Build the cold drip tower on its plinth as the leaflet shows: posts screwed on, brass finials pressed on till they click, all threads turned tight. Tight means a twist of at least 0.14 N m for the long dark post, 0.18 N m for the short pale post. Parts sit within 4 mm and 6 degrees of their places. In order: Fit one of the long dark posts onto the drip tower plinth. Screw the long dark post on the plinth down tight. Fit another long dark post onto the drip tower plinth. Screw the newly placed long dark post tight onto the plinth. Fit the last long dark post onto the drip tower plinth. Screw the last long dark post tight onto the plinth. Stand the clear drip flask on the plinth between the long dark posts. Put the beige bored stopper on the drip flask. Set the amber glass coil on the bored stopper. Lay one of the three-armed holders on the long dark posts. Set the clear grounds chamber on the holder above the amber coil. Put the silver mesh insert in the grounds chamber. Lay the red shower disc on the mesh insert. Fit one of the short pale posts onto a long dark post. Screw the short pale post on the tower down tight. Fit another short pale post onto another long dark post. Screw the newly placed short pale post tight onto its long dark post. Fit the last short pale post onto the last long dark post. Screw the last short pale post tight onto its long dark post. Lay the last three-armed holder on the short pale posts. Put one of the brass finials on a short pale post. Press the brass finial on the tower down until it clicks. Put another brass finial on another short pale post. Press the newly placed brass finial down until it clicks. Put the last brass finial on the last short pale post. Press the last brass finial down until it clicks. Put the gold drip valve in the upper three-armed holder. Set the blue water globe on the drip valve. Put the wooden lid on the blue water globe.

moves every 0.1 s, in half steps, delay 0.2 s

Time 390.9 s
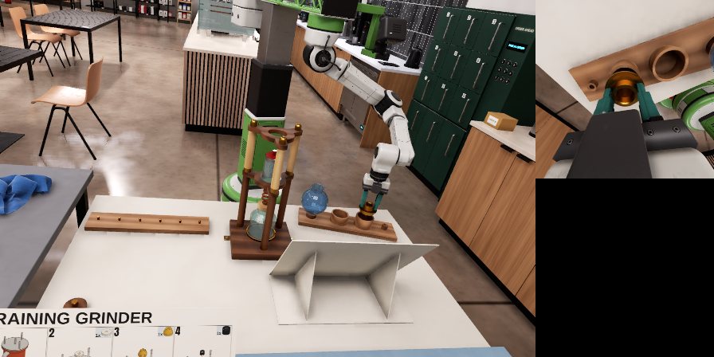C528 R627677553500600500403500523043e644592629

R482430459500510500500e514464462
R473426443500514500500
R466422434500516500500
R463422431500516500500
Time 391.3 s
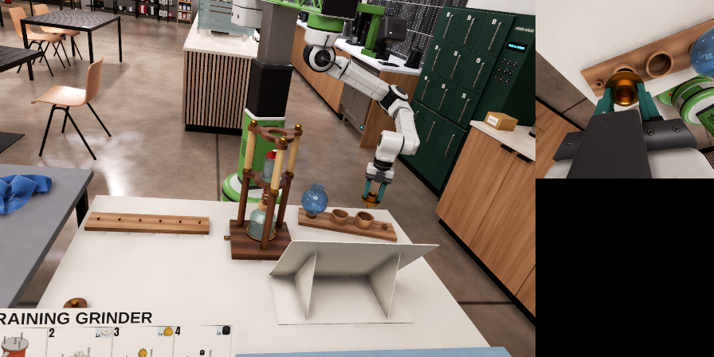C528 R625663547500600500404500527043e647585625

R461424431500518500500
R459424430500518500500
R454424432500520500500e493458420
R452424435500520500500e490454423
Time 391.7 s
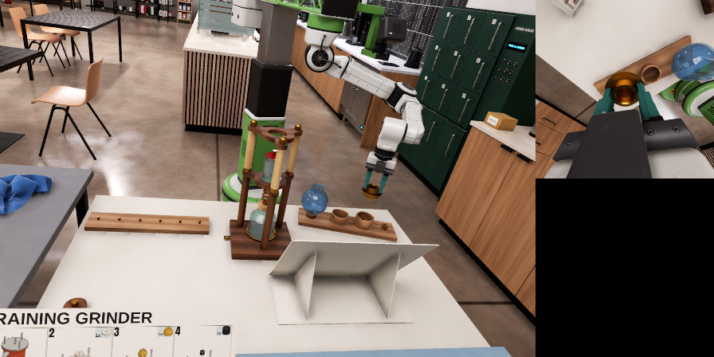C528 R616647532500600500408500539043e648578610

R449424439500520500500e486456427
R444424442500520502500e481460430
R442424446500522500500e477456429
R439424450498522500500
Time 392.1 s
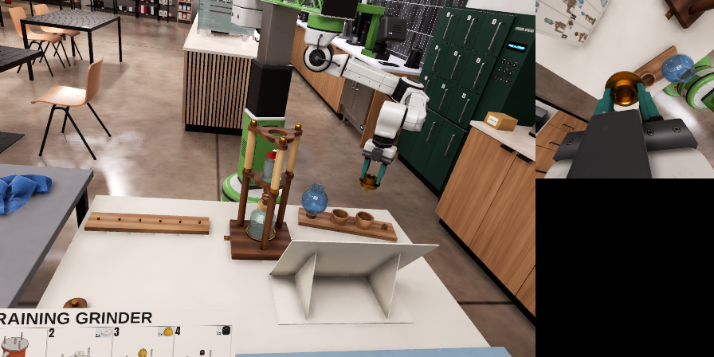C528 R606631518500600501415500552043e645569593

R434422455498522500500
R431422461500522500500
R428424466500524500500
R426426472500524500500
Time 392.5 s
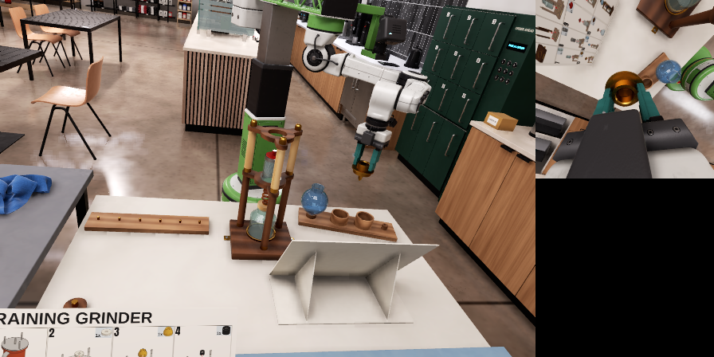C528 R592614508500600500425500566043e639560578

R423426477500524500500e456452444
R417428485500524500500e457450451
R416430492500524500500e453454452
R413432498500524500500
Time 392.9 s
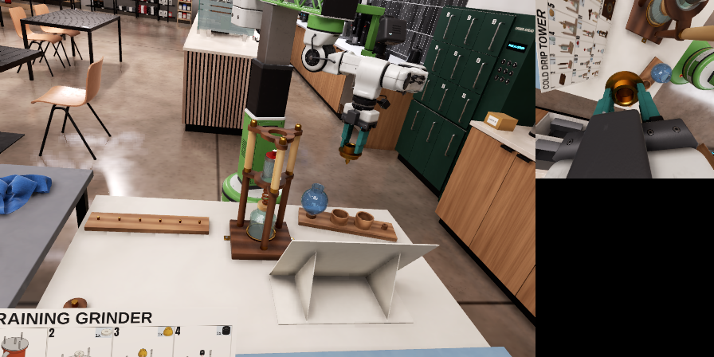C528 R576599502500600500438500578043e631551565

R410436504500524500500
R407438511500524502500e450462461
R408444519500524500500e452442472
R407452525500524500500e448444473
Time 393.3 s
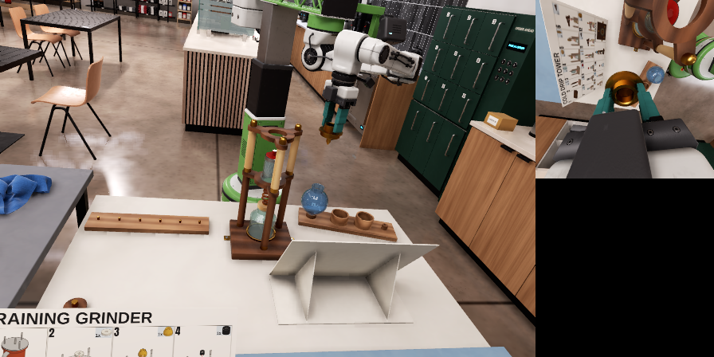C528 R557585502500600500453500588043e620543555

R404458531500524500500e444462471
R403470535500522502500e444480469
R406486540500520500500e446488471
R426512535500516500500e457504475
